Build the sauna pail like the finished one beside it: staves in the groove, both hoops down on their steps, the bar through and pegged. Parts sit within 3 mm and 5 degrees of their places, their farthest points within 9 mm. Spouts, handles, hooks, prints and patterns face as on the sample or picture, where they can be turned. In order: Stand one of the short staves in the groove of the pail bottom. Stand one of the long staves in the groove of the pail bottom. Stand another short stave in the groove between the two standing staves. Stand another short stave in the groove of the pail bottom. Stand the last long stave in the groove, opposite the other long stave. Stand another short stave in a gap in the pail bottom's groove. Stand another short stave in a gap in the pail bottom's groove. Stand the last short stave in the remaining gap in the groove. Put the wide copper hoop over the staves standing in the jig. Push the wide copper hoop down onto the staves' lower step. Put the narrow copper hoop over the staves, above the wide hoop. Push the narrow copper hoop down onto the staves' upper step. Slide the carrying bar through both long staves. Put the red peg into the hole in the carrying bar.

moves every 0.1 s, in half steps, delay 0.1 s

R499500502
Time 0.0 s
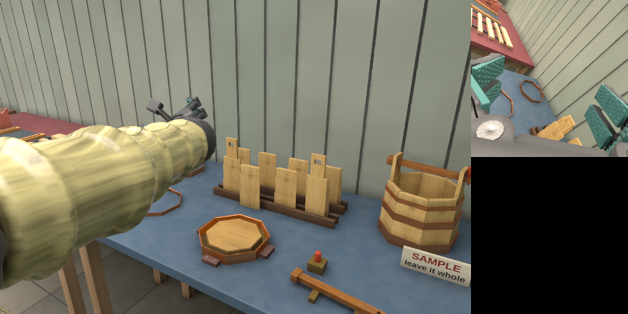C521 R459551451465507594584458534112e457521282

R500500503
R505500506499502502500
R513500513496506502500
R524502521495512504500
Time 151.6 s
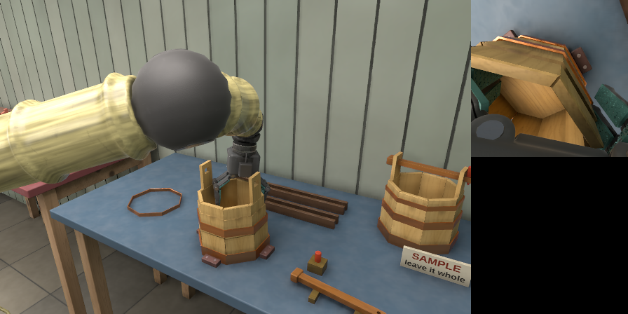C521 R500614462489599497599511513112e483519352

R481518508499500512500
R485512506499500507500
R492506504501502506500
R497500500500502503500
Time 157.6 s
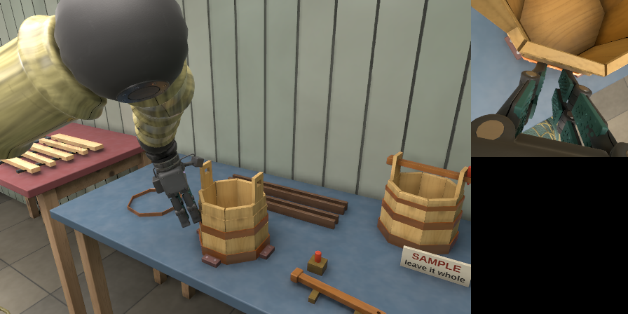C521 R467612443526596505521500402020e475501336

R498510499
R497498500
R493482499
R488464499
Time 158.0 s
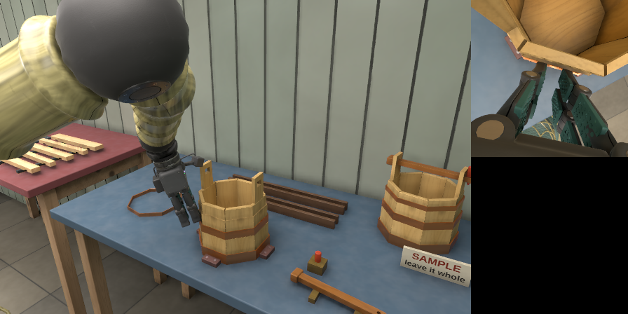C521 R467612443524597505521499402020e474501335

R490442500
R496428502
R497430508501498498500
R492444517502494494497e487478500
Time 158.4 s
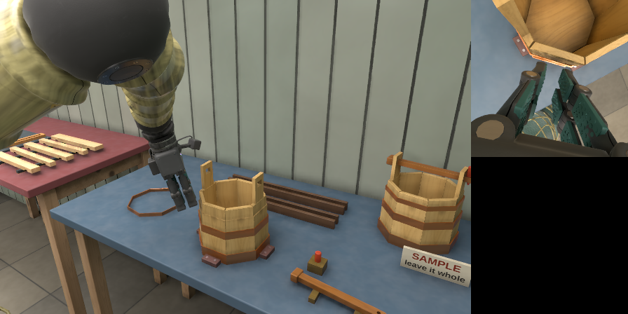C521 R465599443524597505522500402020e471496332

R484472533503488487500e495480529
R478502551505482481500
R469522569508476473500
R463532583512470469500
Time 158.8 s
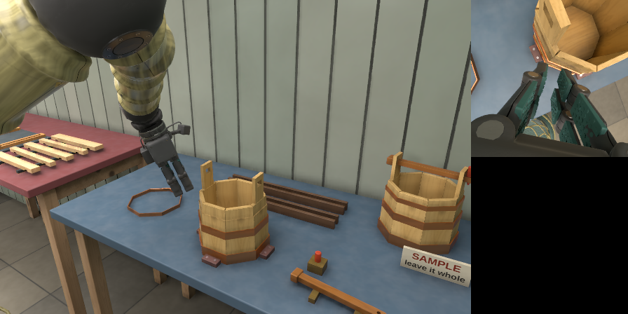C521 R462594451534593511532500405017e470491337

R457536594517466465500e510502614
R453540600520464465500e515518618
R453540600523464467500
R454540598525464468500
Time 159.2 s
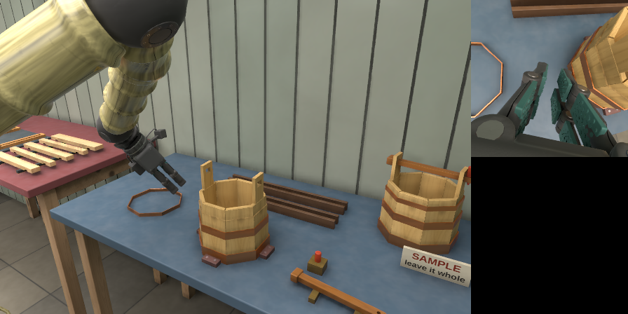C521 R454601469550582529552499414017e471490362

R459540585524468473500
R466542570522474479500
R478552544515482487500
R488562521509490495500
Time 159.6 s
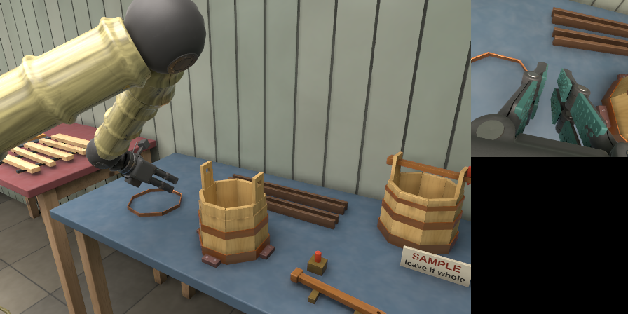C521 R445610488555565553570499428017e474501383

R497556508
R499540502
R500518500501500498500
hold
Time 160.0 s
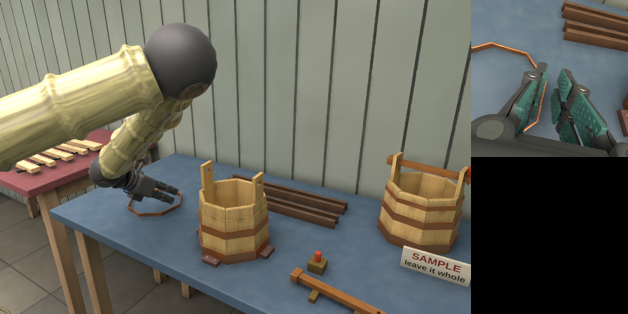C521 R443622491554561558573500432017e477512390

R500500500
hold
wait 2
R502512507502498501500
R504526511
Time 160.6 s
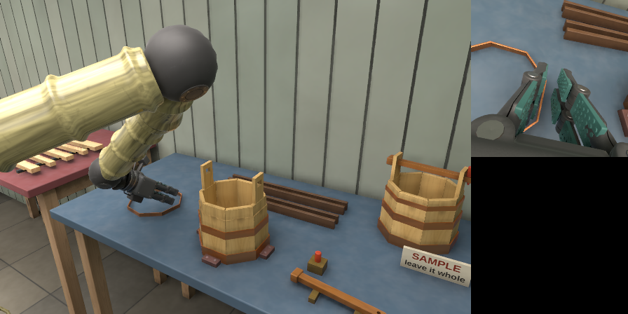C521 R444623491555560558573500432017e478513390

R507530508
R504526505501500498500
R499514502
hold
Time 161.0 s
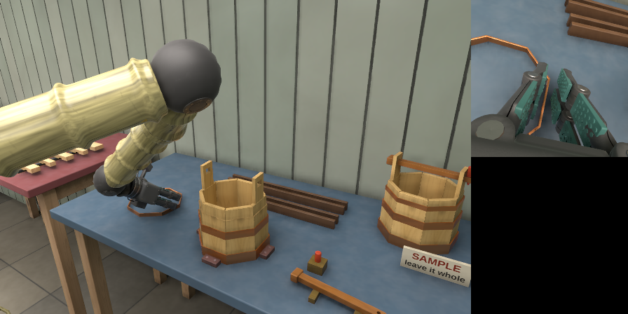C521 R445628493554560559573500432017e479518392

R500500500
R500500500500500500483
hold
hold
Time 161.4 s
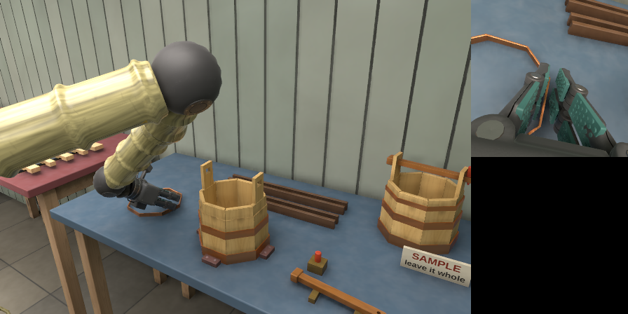C521 R445629493554560559573500432012e479519392

hold
hold
hold
R500482500
R500464500e493464489
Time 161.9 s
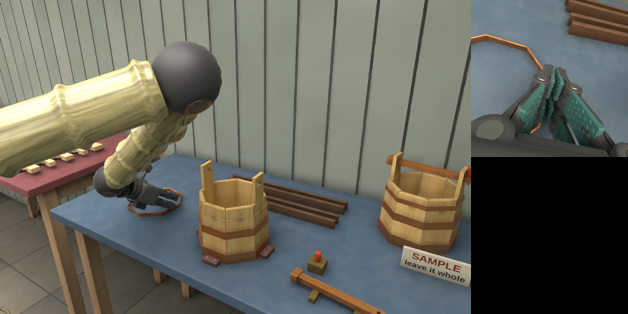C521 R445629493554560559573500432001e479519392

R500440500e488446480
R499420502e485436471
R500406500e480426461
R500398500e476422456
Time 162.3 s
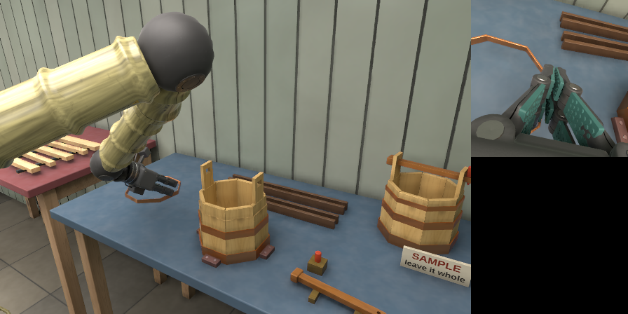C521 R445617493554560559573500432001e477509388

R501396498e473422451
R505396496500502500500e471424447
R514398485500504500500e472430435
R522406474502508501500e474440426
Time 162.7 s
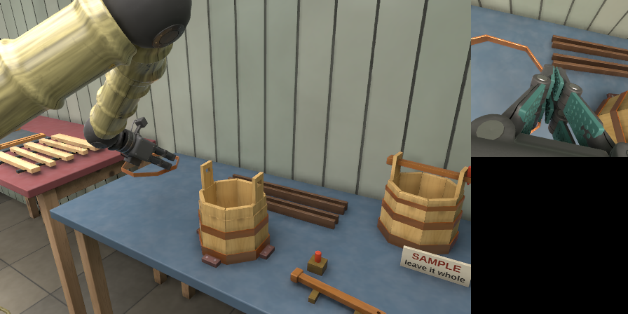C521 R446591492555560559573500431001e471491377

R538418458500512503500
R549436444500516503500
R560452433502518501500
R567468428500520500500
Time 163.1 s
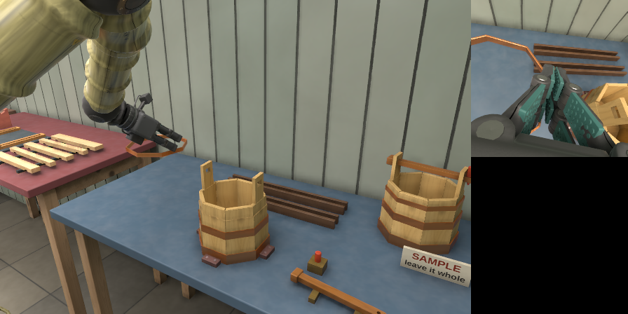C521 R454574481559560554566502425001e466481358

R568476426500522500500
R569480424500522503500
R568480426500522503500
R567480423502524501500
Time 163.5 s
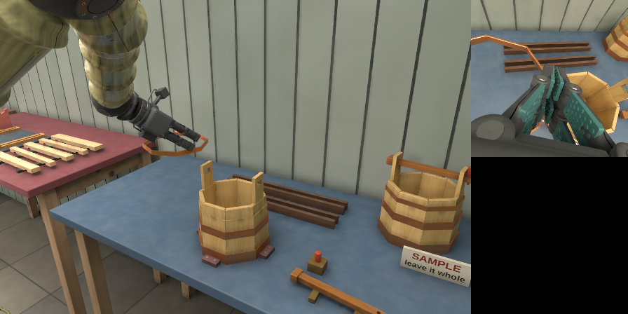C521 R468569466565561546555504417001e464482337

R567480423500524500500
R567480423500522500500
R569480424502522501500
R568482426502522501500
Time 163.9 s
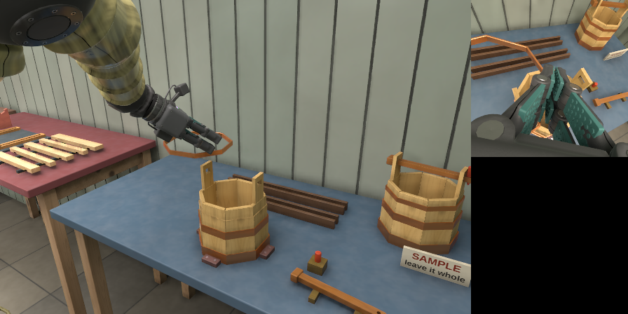C521 R483565449571561535541505409001e461487319

R564488428500522500500
R559498434500520500500
R544522450500514500500
R530542468500510500500
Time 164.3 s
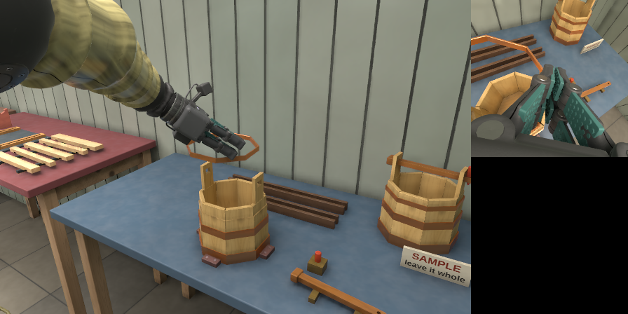C521 R498563432575562524525507403001e459493304

R515544484
R504536495
R497520500
hold
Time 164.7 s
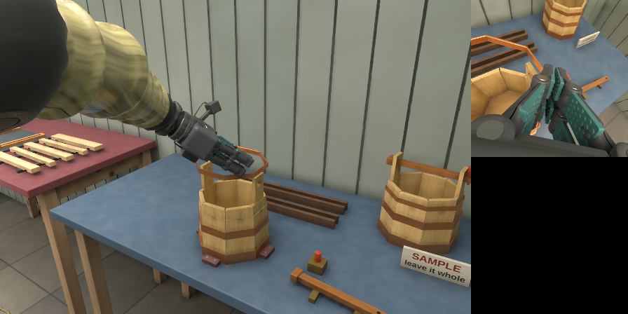C521 R501572428575562521522507403001e461498302

hold
hold
R499504502
R500508500498502499500
R500508500
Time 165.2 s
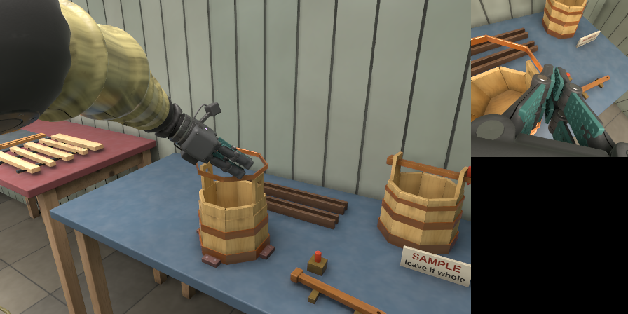C521 R501573428575562521522507403001e461499302

R499508502
R496508502
R496506502
R498508503
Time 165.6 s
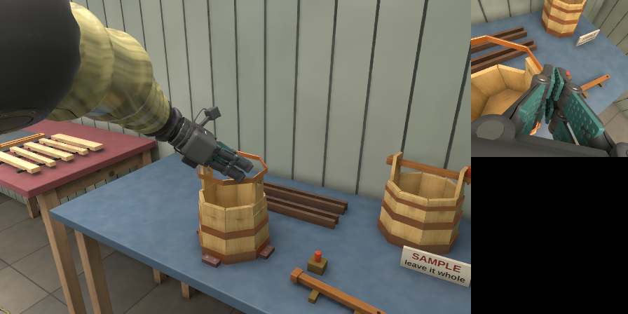C521 R501575428576562520521506402001e462499304

R499508502
hold
R498502499
hold
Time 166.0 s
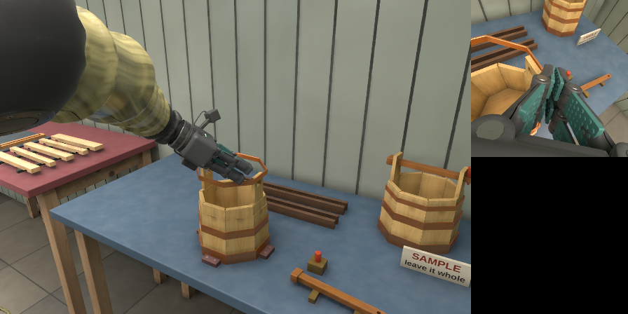C521 R501576429576562520521506402001e462499305

hold
R499500502497500498500
R498502503492500494500
R499504504488500493500
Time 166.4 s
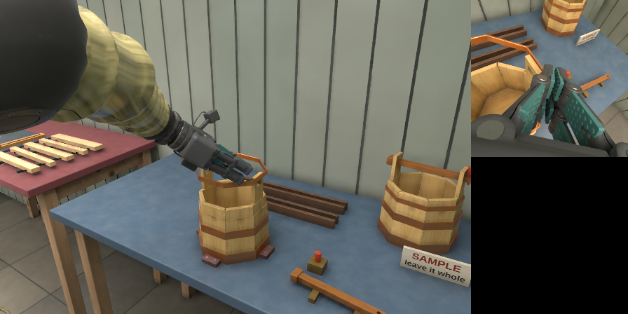C521 R501577429576562520521505402001e462499305

R499506504488500493500
R498514503492500497500
R499524502496500499500
R500530500
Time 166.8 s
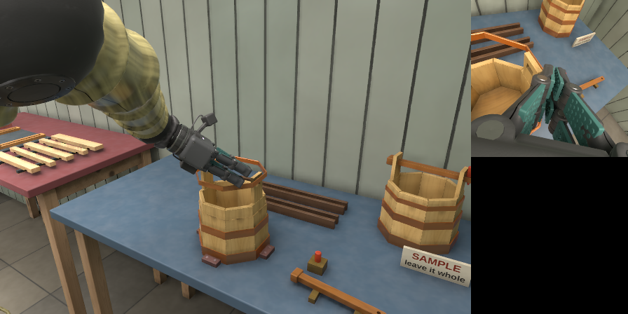C521 R500578429579560515521497402001e464496311

R500534500
R499530502
R499524502
R500514500
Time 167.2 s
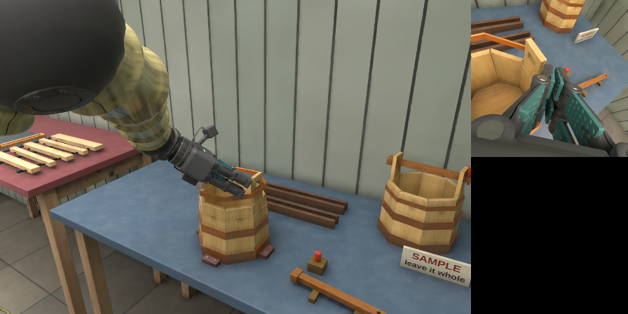C521 R500586429579560515521496402001e466498314

hold
hold
hold
R499504502498500499500
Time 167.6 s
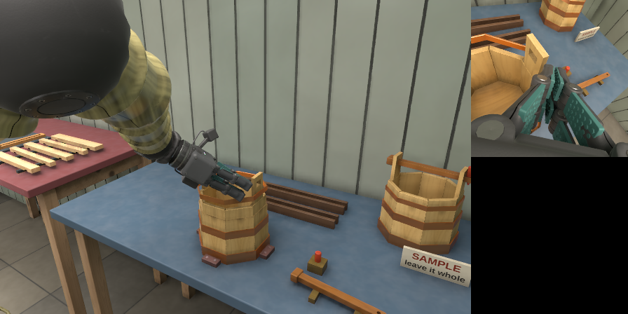C521 R500587429579560515521496402001e467499314

R498508503497502498500
R499510502497502498500
R499510502
R500510500
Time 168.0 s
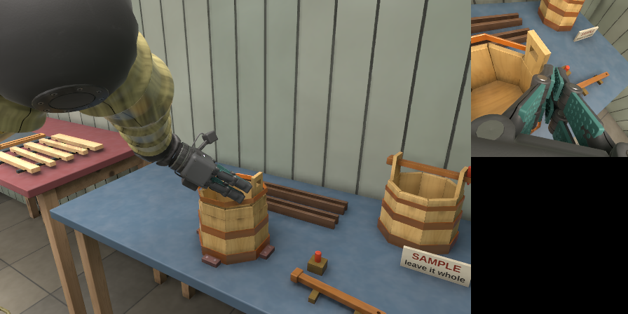C521 R500589430580559513520494402001e467498317

R500512500
R500512500
R500510500
hold
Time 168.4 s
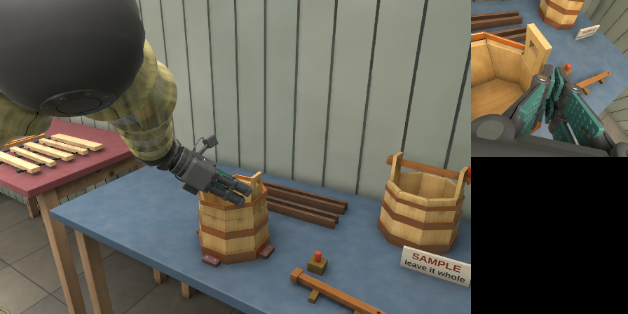C521 R500591430580559513520494402001e468499318

R500502500500500500512
hold
hold
hold
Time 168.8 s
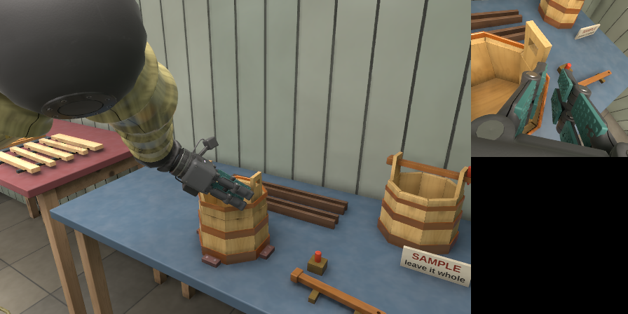C521 R500592429580559513520494402018e469500318

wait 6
R496494505502500501500
R494488508506500502500
R493486509509500502500
R492488507509498502500
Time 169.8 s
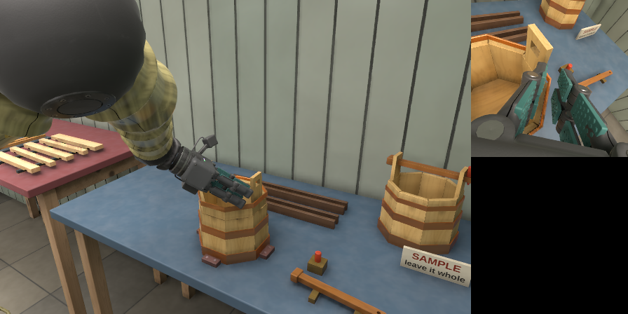C521 R500591430579559514520496402018e468500317

R496496505
R499506502
R499512502
R499512502
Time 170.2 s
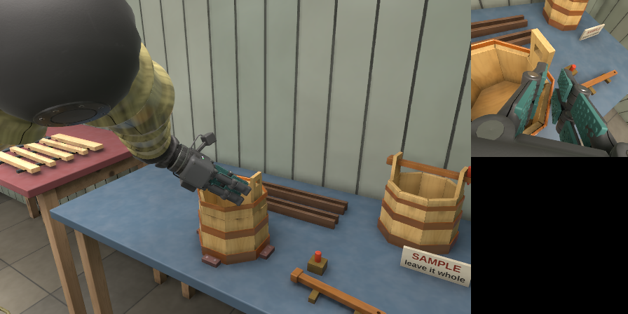C521 R499590431579559517521500402018e468501315

R499510502
R500510500
R500512500
R500510500
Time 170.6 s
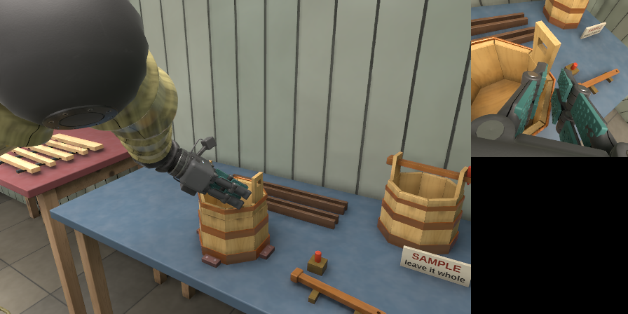C521 R499593431579559517521500402018e469502317

R499506502
hold
hold
hold
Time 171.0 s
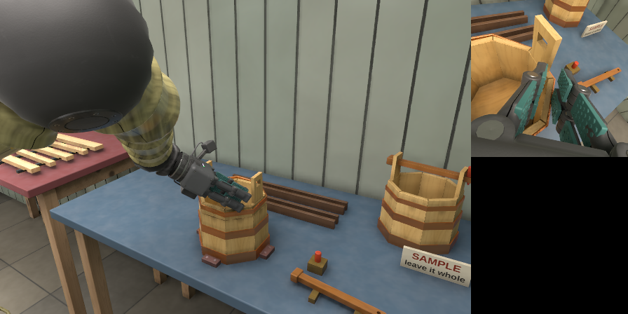C521 R499594431579559517521500402018e470502317

R499488492500502500503
R498480480500504503500
R489478469499508507500
R477484464497512510500
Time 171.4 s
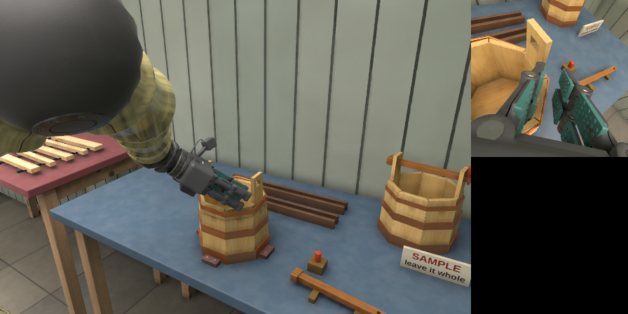C521 R499592429578560516520501402021e468502314

R457490474497518513500
R434496487496524518500
R417500506498528522500
R412502522499528524500
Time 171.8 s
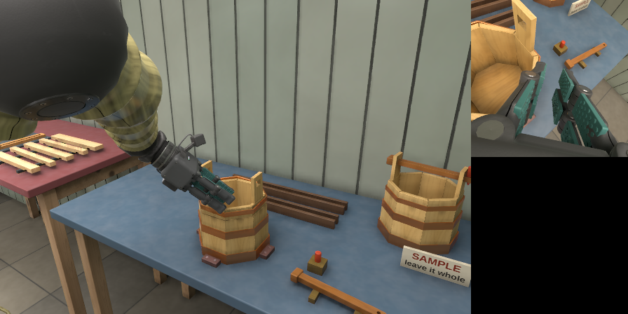C521 R490590423573568506507501400021e466499313

R415502538499530524500
R421502553502530524500
R434502568502528524500
R447504578504528524500
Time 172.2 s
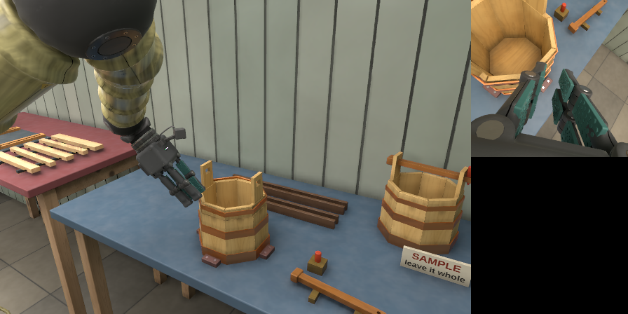C521 R470590433558581491483501402021e468491333

R463504583506528522500
R478502587507526523500
R494502589508526522500e514518569
R508504587510526520500
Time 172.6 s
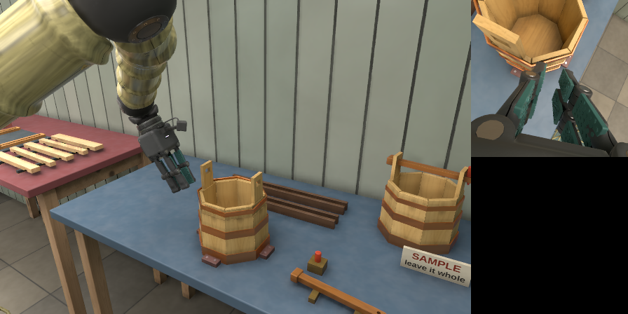C521 R463591448543589484465500406021e470488353

R523510574509522517500
R534512557509518515500
R533514536507514511500
R526514518505510506500
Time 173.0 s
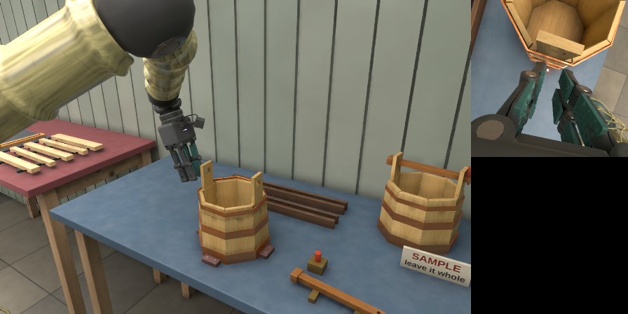C521 R468593465527595484448500414021e473494364

R514510508
hold
hold
hold
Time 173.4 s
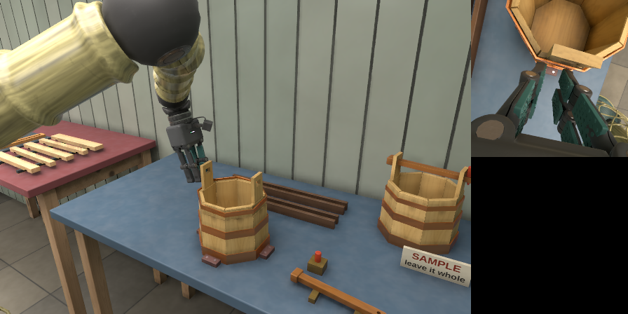C521 R471594467524596485446500416021e474496365

R502504497
R506508495502498501500
R505510496
R501510498
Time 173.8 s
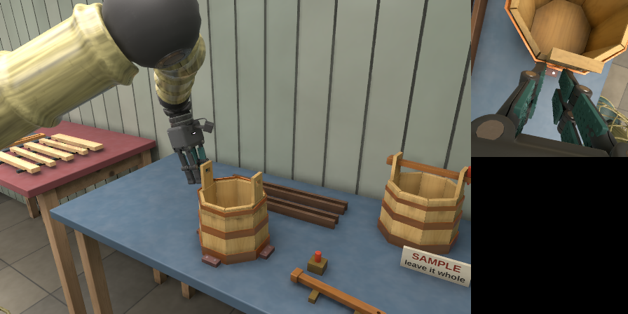C521 R472595466524596486446501416021e475497364

R497512500
R497512500
R500510500
R500510500
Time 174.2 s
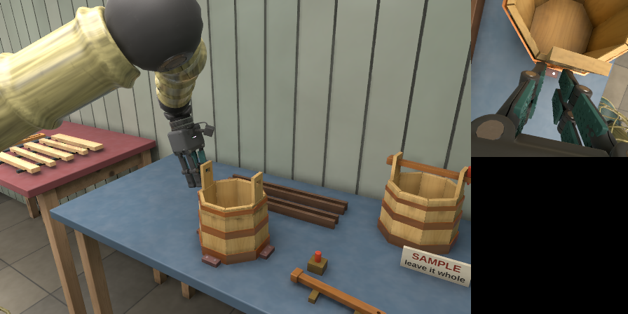C521 R472598466524596486446501416021e475498364

R500512500
R500510500
R500506500500500500497
hold
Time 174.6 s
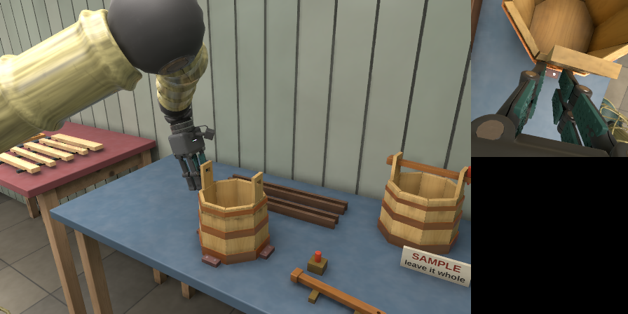C521 R472600466524596486446501416021e476499365

hold
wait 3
R500504500
R500508500500500500503
R500510500500500500503
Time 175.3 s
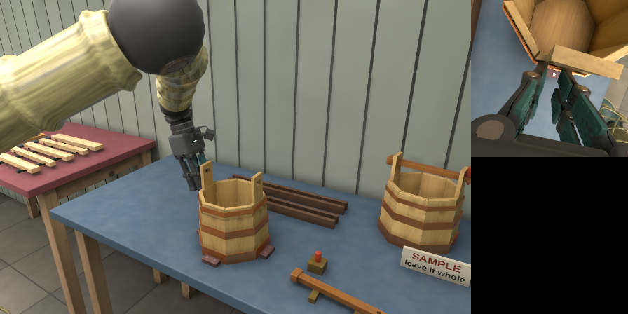C521 R472600466524596486446501416018e476499365

R500508500
R498510499
R498512499500500500497
R500512500499500502496
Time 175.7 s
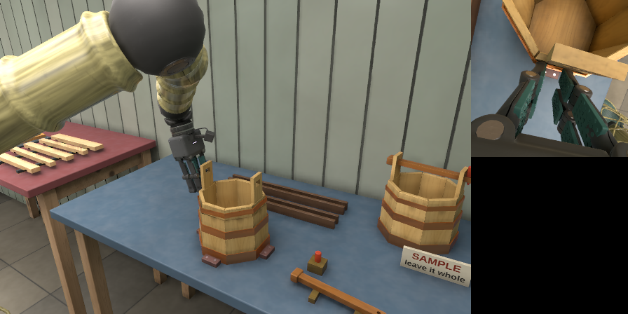C521 R472602466524596486446501416021e476499365

Re506514499
hold
hold
R496502502
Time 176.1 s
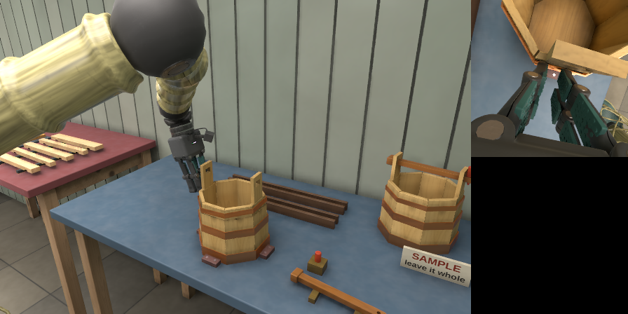C521 R472602466525596485446500416017e476500366

R492488507
R486466512
R479442514502500501503
R473422515
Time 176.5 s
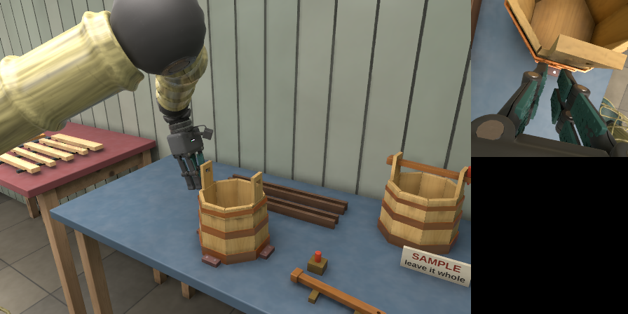C521 R470599467524596485446500416017e475498366

R475408516
R476410517e480462500
R483420512e485472496
R500442500502500504500
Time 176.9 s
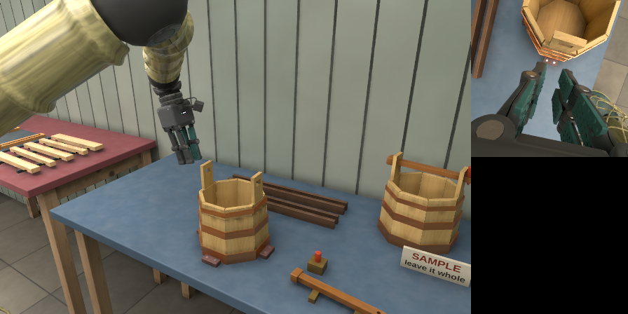C521 R465580471524596486446501416020e471489366

R521464486504500508500
R545484469507500511500
R564500456509500515500
R580506446511500519500
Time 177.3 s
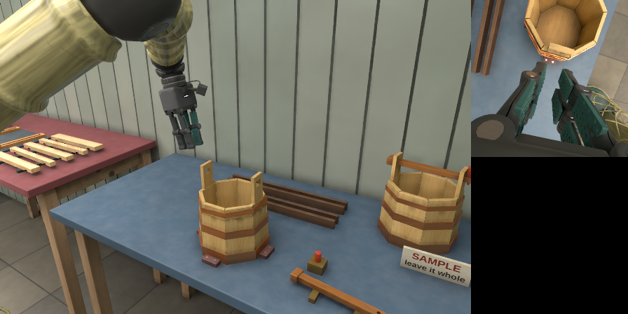C521 R469571468519598489446501416020e471489357

R588508439514502521500e521562402
R591508439514502521500e517564407
R591508439512500520500e510558416
R592506437512500520500
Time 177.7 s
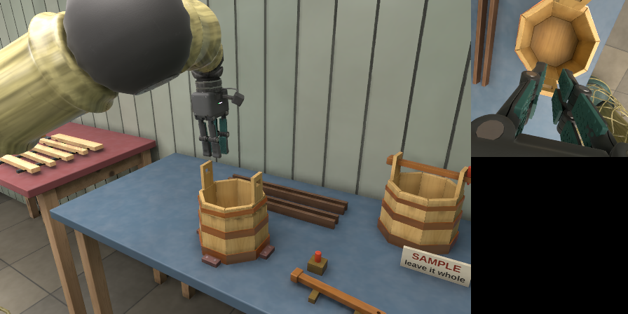C521 R485572457505600497446501416020e475501337

R591506439512500520500
R587506441512500520500
R580510446512500517500
R563520458510500513500
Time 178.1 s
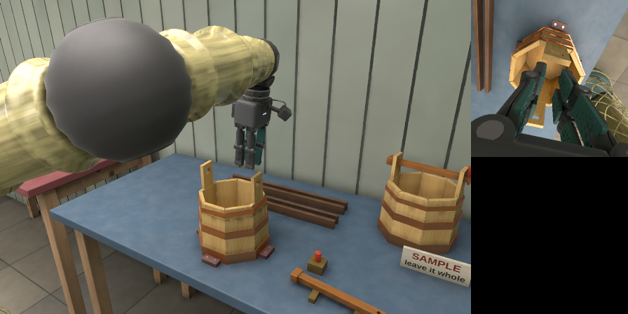C521 R508574441487599508446500416020e476512323

R543534470505500509500
R522550484502500504500
R508562496e508530496
R500566500
